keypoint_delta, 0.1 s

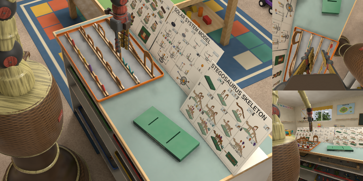R -79 1218 1396, 0 100 -1, -65 -1 -76, 29. Camera 1466, -1 74 67, 100 1 0

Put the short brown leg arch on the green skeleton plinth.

R493514552499499498498500511
